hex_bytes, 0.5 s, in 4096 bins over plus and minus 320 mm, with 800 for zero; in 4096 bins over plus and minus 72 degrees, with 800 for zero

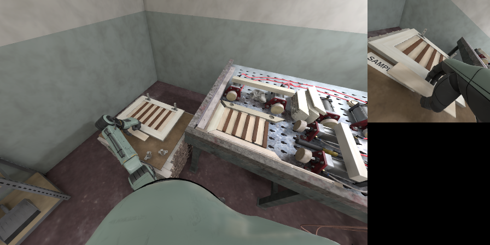R -359 714 517, 0 100 0, 49 0 87, 45, tips 19 26 148, 31 89 150, 9 89 149, -13 52 68. Base. Head -15 50. Camera 1479, 0 77 64, 100 0 0

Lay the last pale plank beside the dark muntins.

671ABF6CB7FB7FE93FBD5800800800800800800800800800800800800800800800800800
